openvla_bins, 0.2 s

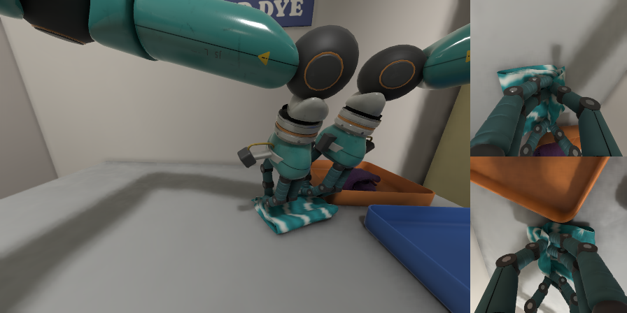R 167 70 355, -24 80 55, 28 59 -76, 0, tips 0 -11 145, 12 7 146, -12 4 147. L 75 80 323, -8 77 63, -28 -63 73, 0, tips 0 10 146, 12 -3 146, -12 -2 147. Base. Head 6 17. Camera 209, 0 -96 -29

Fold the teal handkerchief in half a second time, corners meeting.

128 132 128 103 131 119 0 128 128 128 128 128 128 128 128 128 128 132 128 103 131 119 0 128 128 128 128 128 128 128 128 128 128 128 128 128 128
